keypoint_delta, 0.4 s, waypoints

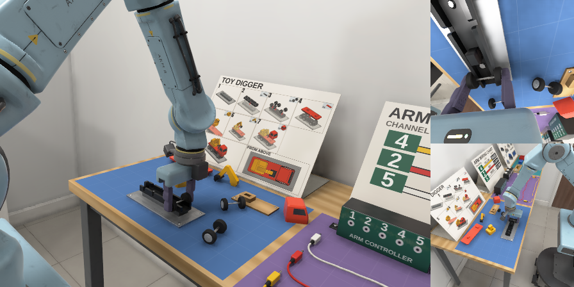R -38 339 654, 0 100 0, 66 0 75, 53. Camera 372, 2 30 95, 100 -7 0

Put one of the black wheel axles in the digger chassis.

R500508500507500507494500493
